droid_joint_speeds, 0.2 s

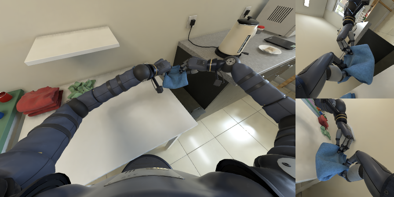R joints 47 61 -43 94 119 -45 -73, 596 -248 169, 47 34 -81, 21 85 48, 2, tips 16 36 125, 22 53 126, 8 52 127, -12 48 122, -28 49 109. L joints 60 13 -66 96 28 -46 13, 587 -144 170, 53 -26 -81, -34 80 -48, 0, tips 15 -40 125, 21 -55 127, 5 -54 126, -13 -48 122, -27 -49 109. Torso joints 628. Base. Camera 122 -6 551, 60 -4 -80, -7 -100 0

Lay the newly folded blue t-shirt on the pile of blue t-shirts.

[-0.01, 0.01, 0.02, 0.03, 0.02, 0.00, -0.01, 1.00, 0.000, 0.000, 0.000, 0.000, 0.000, 0.000, 0.000, 0.000, 0.000, 0.000, 0.000, 0.000, 0.000, 0.000, 0.000, -0.01, 0.00, 0.01, 0.05, -0.06, -0.05, 0.04, 1.00, 0.000, 0.000, 0.000, 0.000, 0.000, 0.000, 0.000, 0.000, 0.000, 0.000, 0.000, 0.000, 0.000, 0.000, 0.000, 0.000, 0.100, 0.005, 0.48]
